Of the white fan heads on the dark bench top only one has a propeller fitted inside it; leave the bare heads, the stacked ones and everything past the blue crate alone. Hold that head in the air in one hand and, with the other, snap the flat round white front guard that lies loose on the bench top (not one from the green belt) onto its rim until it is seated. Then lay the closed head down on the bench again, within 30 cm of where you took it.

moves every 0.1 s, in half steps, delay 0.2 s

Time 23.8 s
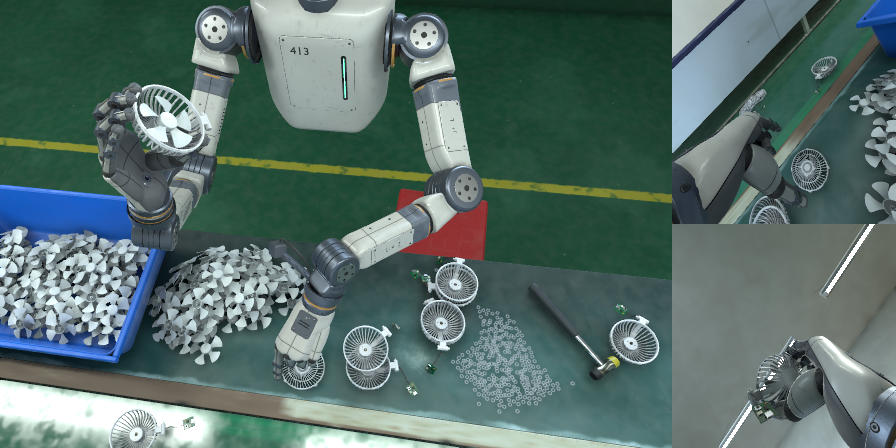C559 R447610347577436502436424510078t515503625i522596625m504596625r487590622l472591608e422695394 L471731311498600500552501586072t515512623i516394624m506456574r490460566l479461559e542686371

L496566499
L500552500
L500530502
hold
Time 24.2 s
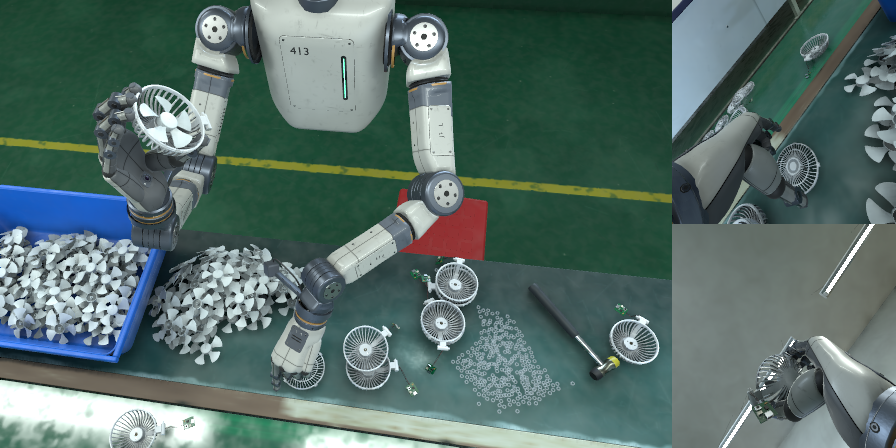C559 R447610347577436502436424510078t515503625i522596625m504596625r487590622l472591608e422695394 L470744311500600499552501585072t515512623i516394624m506456574r490460566l479461559e538691373

hold
Rt502554486i497468498r503492500
hold
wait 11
L502502498t500497501i499503501
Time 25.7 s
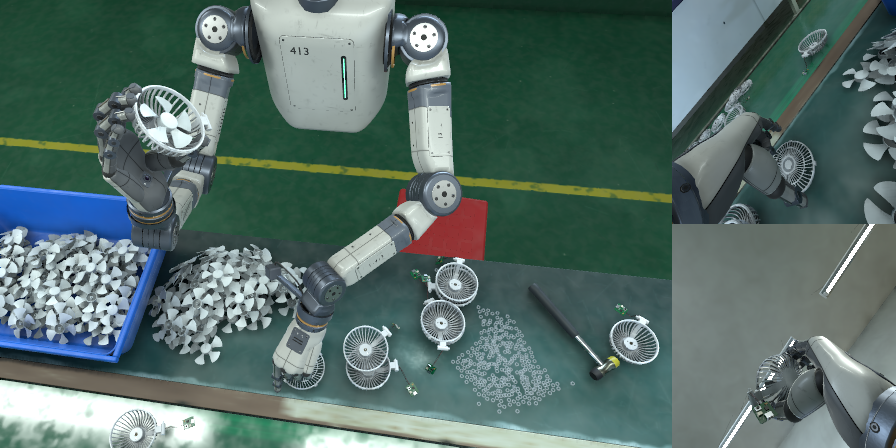C559 R447610347577436502436424510078t515502625i521595625m504596625r488590622l472591608e422695394 L470745311499600499552501585072t515512623i516394624m506456574r490460566l479461559e537691374

L504506499
L506508499
L506510499
L506510499502498500500
L506508499
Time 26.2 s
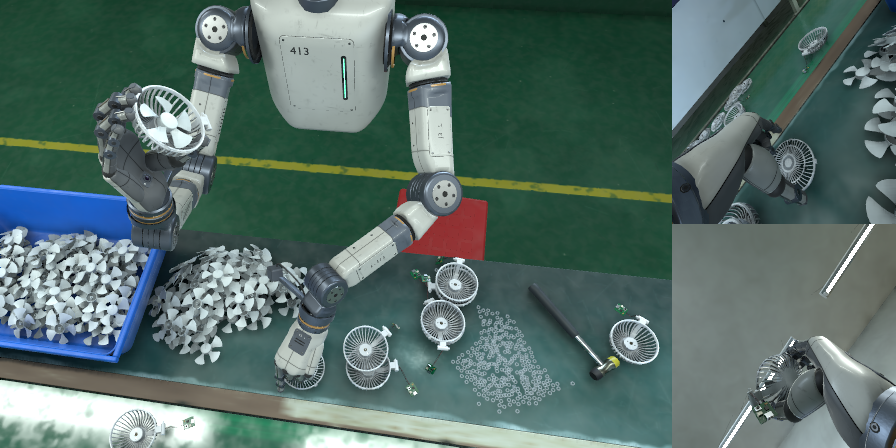C559 R447610347577436502436424510078t515502625i521595625m504596625r488590622l472591608e422695394 L471747311500600499552501585068t515509623i515397625m506456574r490460566l479461559e538692374

L506508501500500500500
L508508499
L506508499
L506510499
